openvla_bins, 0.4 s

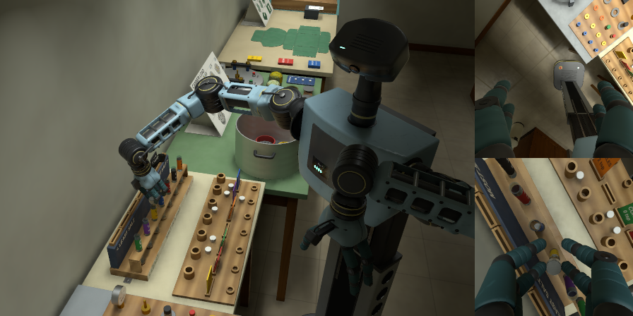R -276 123 1512, 17 64 75, 78 38 -50, 19, tips 19 -17 131, 19 18 131, -19 18 132, -19 -18 131. L 188 198 860, -2 81 59, -59 -48 64, 112, tips 19 66 131, 19 -66 131, -19 -66 131, -19 66 131. Base. Camera 1189, 2 -81 -59

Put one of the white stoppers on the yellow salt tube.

128 130 129 128 128 128 43 128 128 128 128 128 128 128 128 128 128 128 128 128 128 128 128 128 128 255 128 128 128 128 128 128 128 128 128 128 128 128 128 128 128
